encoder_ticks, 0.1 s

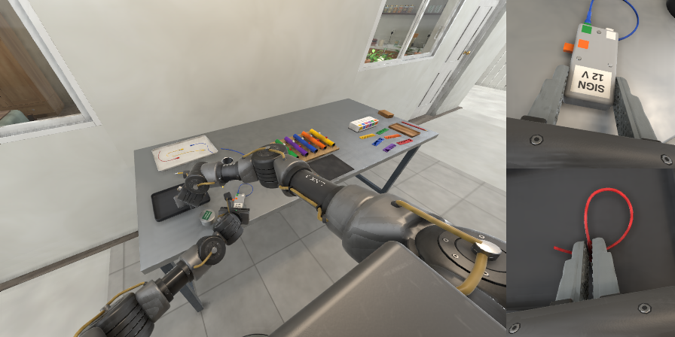R joints 75 8 -100 66 -43 -39 -50, 713 -51 23, 64 6 -76, 10 -100 0, 6. L joints 40 -10 -77 70 8 -50 -134, 568 -221 18, 69 -47 -56, -56 -83 0, 43. Torso joints 791. Camera 124 -42 646, 66 -37 -65, -49 -87 0
2898,2135,909,2800,1563,1604,1478,6,2508,1936,1172,2847,2138,1477,522,43,791

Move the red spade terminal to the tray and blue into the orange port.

2898,2135,908,2799,1564,1605,1477,0,2508,1936,1172,2847,2138,1477,522,34,791
